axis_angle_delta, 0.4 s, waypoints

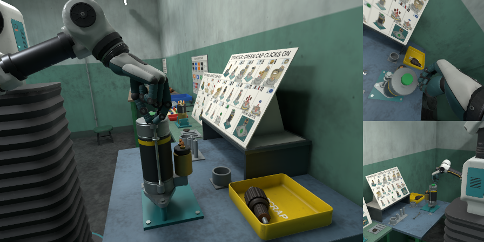R 488 -501 252, 1 -1 -100, 96 -26 1, 0, tips 13 38 124, 24 51 124, 6 54 126, -10 41 57, -22 41 52. Base. Camera 460 -973 361, 18 95 -25, 98 -20 -7

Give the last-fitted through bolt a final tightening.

position: 0.0 0.2 -0.3; rotation: 0.01 0.00 -1.00 23.6; thumb: 0.4 1.2 -0.4; index: -0.1 -0.2 -0.1; middle: -0.1 -0.9 -0.4; ring: -0.1 0.1 -0.1; little: 0.0 0.0 -0.1
base: 0.0 0.0 0.0
